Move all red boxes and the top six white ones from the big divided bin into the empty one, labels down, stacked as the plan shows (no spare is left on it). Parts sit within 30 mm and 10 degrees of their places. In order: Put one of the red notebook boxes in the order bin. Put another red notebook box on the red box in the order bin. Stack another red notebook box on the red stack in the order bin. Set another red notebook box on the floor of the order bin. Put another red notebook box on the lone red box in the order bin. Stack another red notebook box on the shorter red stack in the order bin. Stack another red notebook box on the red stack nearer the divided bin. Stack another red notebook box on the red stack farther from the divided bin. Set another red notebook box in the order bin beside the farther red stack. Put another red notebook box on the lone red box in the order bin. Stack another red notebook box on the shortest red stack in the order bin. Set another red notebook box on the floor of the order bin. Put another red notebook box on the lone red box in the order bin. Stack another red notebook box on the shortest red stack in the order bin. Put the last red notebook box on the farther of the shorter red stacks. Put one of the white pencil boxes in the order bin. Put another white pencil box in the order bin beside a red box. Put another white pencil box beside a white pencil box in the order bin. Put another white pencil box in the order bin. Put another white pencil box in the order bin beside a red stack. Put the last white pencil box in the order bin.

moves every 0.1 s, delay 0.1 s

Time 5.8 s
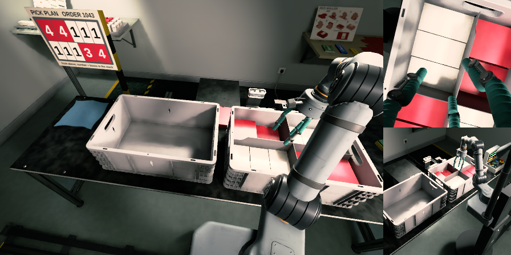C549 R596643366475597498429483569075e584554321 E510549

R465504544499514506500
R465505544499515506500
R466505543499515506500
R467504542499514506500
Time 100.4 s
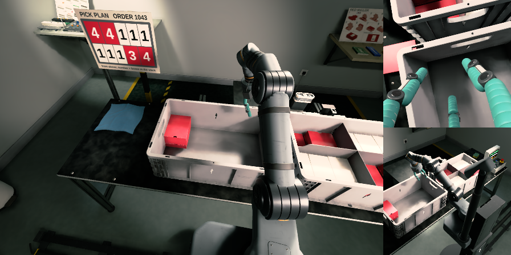C549 R583647401538592492530480407074e556573348 E510549

B501445500
B502439500
B502435499
B502433499
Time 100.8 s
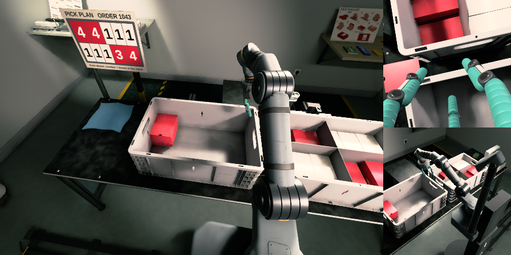C549 R583647401537592492530480407074e556573349 E510549

B502434500
B502436500
B502440500
B502445500
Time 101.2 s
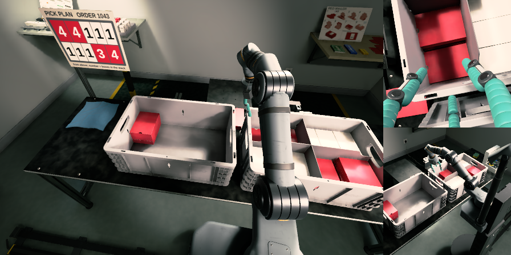C549 R582647401537593492530480407074e555573349 E510549

B501452500
B501461500
B501472500
B501483500
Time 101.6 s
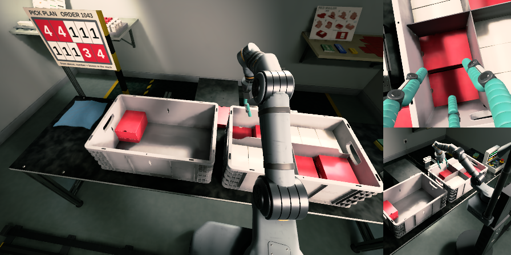C549 R582647401537593492530480407074e555573349 E510549

hold
hold
hold
hold
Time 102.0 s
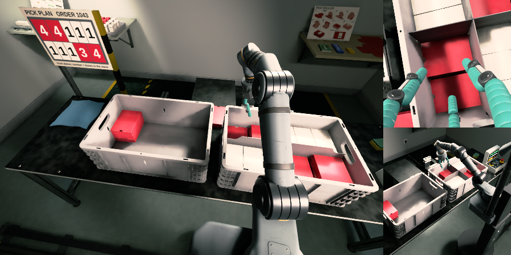C549 R582647401537593492530480407074e555573349 E510549

hold
hold
hold
R499502500500500501500
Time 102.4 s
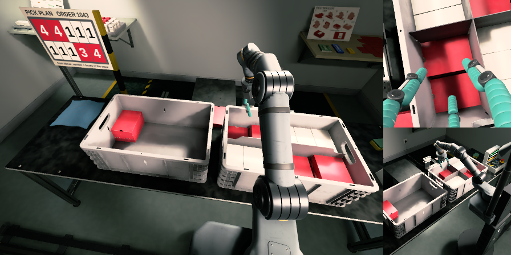C549 R582647401537593492530480407074e555573349 E510549

R497514501501500504500
R495528501502500508500
R492540501502500512500
R490546502502500515500
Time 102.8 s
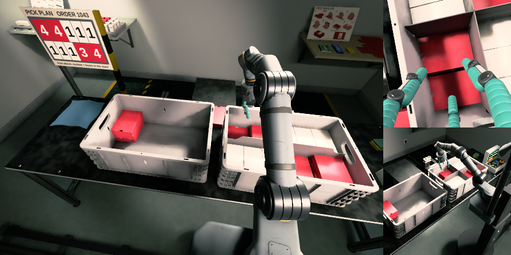C549 R581653402532595493531483406074e558573349 E510549

R489549502503500516500
R489548502504500516500
R491542502503500514500
R494536501502500510500
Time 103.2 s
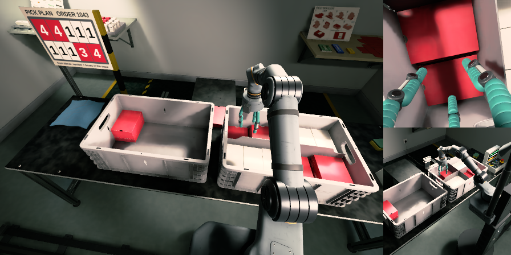C549 R577674402511599496533493406074e565579350 E510549

R497531501502500506500
R500527500502500504500
R503522499
R504519499
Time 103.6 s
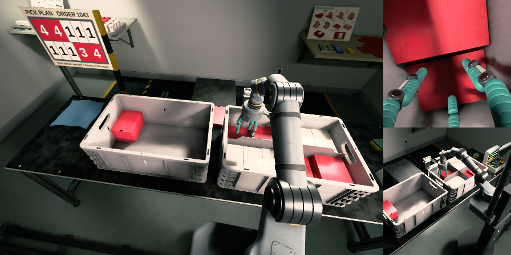C549 R575687403501600498534498406074e570585353 E510549

R507512499
R510505499
R512501498
R511501498
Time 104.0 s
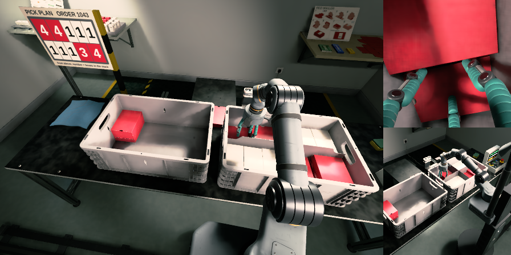C549 R578693402500600499534499406074e572588353 E510549

R508501499
hold
hold
R505495499498500492500
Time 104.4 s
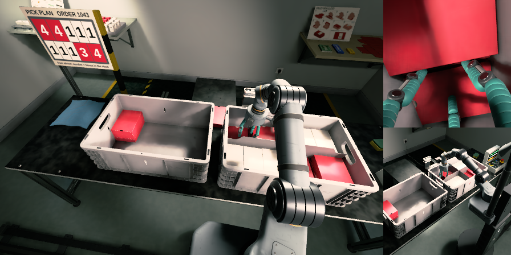C549 R580693402500600499534499406074e574588353 E510549

R504488499497500486500
R504483499497500483500
R507482499497500482500
R510482498497500483500
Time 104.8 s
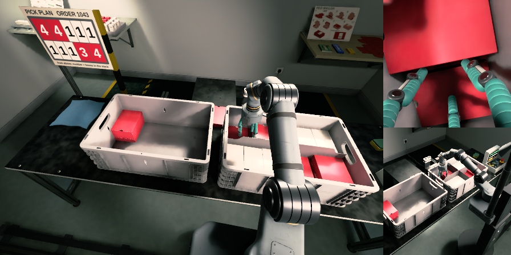C549 R580689402515599496533491406074e566586354 E510549

R512482498497500483500
R515482498497500483500
R518484497497500482500
R519486496497500482500
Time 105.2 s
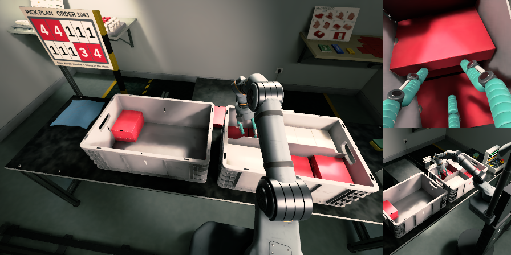C549 R582681401539592492530479407073e556586356 E510549

R521487496497501483500
R524488496497501483500
R525490496497500483500
R526493495497500483500
